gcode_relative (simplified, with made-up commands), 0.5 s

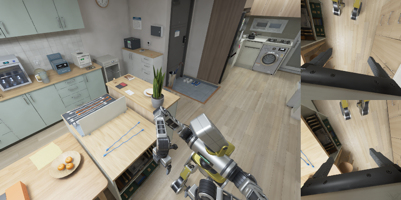R 389 -131 352, 0 0 -100, 0 100 0, 110. L 390 129 351, 0 0 -100, 0 100 0, 110. Base. Camera 687 161 1151, -48 -64 -60, -80 60 0

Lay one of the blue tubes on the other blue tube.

M100 (base) 90.9 -4.5 -5.6
